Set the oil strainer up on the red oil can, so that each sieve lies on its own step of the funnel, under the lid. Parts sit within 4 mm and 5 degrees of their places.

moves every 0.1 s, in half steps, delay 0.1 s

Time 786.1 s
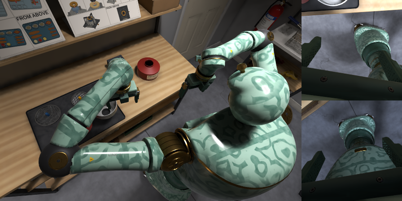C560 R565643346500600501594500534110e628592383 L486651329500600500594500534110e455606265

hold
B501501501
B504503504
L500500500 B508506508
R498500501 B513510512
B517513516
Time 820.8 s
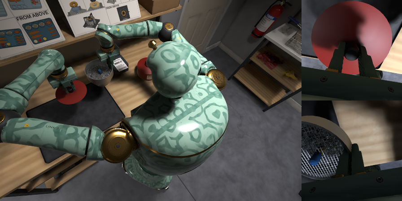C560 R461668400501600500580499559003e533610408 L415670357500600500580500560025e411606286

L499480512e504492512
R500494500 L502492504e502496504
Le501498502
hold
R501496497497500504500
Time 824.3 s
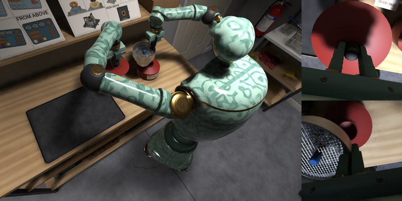C560 R524668448500600500580500560003e595609454 L468665399500600500580500560025e466604328

R549502533
R533502524
R518506513
R510514506
R507518501
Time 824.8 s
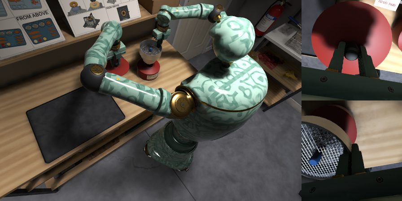C560 R534670455500600500580500560003e606610460 L468665399500600500580500560025e466604328

R504518498
R501522497
R499526498
R501522497
R501514497
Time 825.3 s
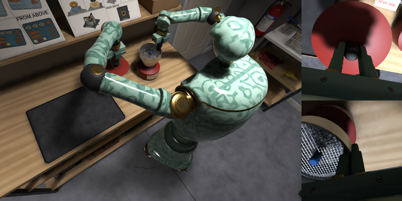C560 R534678455500600500580500560003e606613461 L468665399500600500580500560025e466604328

hold
hold
hold
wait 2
R500500500500500500521
hold
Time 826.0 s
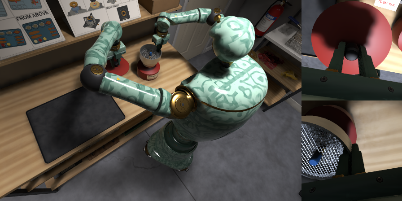C560 R534679455500600500580500560008e606615461 L468665399500600500580500560025e466604328

R502500499
hold
R502490499 L508498503
R502472499 L519498510
R502446499 L536498522
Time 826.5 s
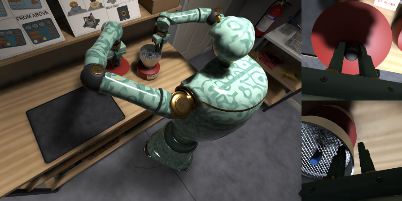C560 R534678455500600500580500560024e606614461 L469665399500600500580500560025e466604328

R504420503 L556498534
R524422512 L572498544
R560446530 L581496548
R588474544500500500503 L587496550
R600494550 L588498553
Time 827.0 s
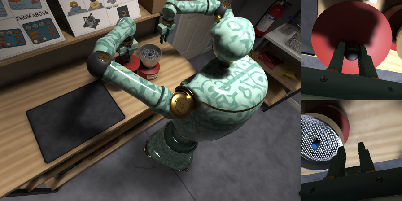C560 R542662459500600500580500560024e613605461 L486665410500600500580500560025e469600340

R602504549499500498500 L586498552
R600508550 L583498552
R597508549 L579498549
R594508546 L575498545
R578506538499500498503 L561498536
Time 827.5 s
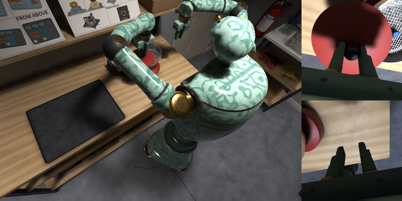C560 R568663473500600500580500560027e638605465 L508665424500600500580500560025e479597358

R557502527 L541498524
R532502515 L523498513
R512500505502500499500
hold
hold
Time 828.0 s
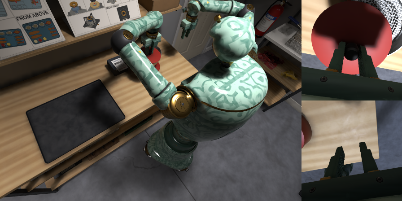C560 R579664478500600500580500560030e650607465 L516665429500600500580500560025e485597366

hold
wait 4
L501498502
R502498499
hold
hold
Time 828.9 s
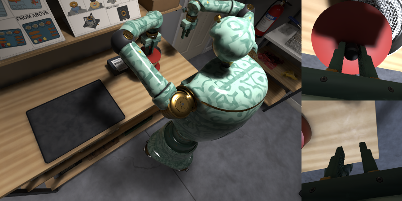C560 R579664478500600500580500560030e650606465 L516665430500600500580500560025e485597366

L501496497
L500496500
L505498513
L510502528
R502500499 L513502547
L515502555
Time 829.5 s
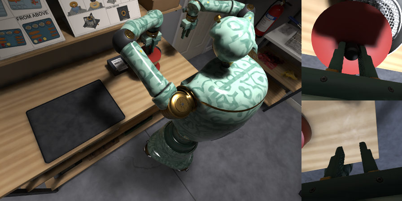C560 R579664478500600500580500560030e650606465 L516665432500600500580500560025e487597368

L513504547
L510506533
L505512518
L501516506
L500518500
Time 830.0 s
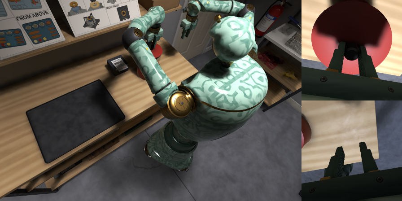C560 R579664478500600500580500560030e650606465 L519667443500600500580500560025e494602377

L500516500
hold
L502502499
L501498497
hold
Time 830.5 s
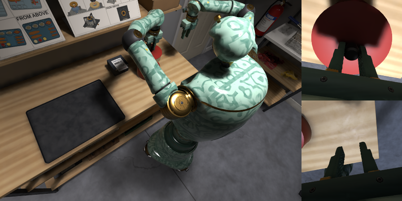C560 R579664478500600500580500560030e650606465 L519671444500600500580500560025e494604378

L499498498500500500517
hold
hold
hold
L502498499
L501484497
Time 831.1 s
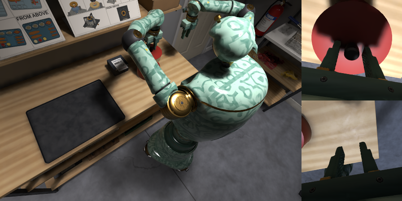C560 R579664478500600500580500560030e650606465 L519671443500600500580500560042e494603377

L502468490
L504452469
L505446445
L507454427
L508468419498500501500
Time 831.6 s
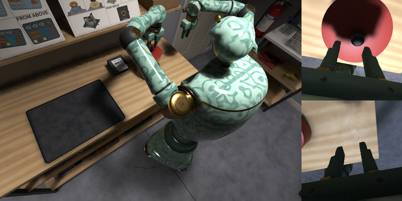C560 R579664478500600500580500560030e650606465 L520662438500600500580500560042e491597372

L509482435
L507490456
L504496478
hold
hold
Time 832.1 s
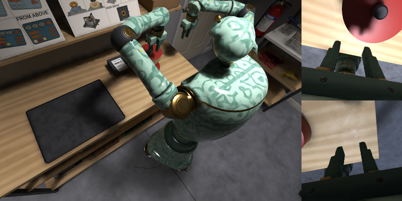C560 R579664478500600500580500560030e650606465 L521657424499600500580500560042e486590362

hold
hold
hold
hold
hold
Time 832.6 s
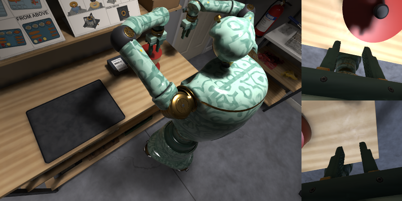C560 R579664478500600500580500560030e650606465 L521657423500600500580500560042e486590362

hold
hold
hold
hold
hold
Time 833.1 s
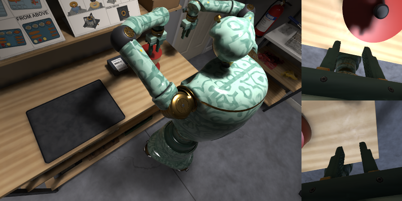C560 R579664478500600500580500560030e650606465 L521657423500600500580500560042e486590362

done
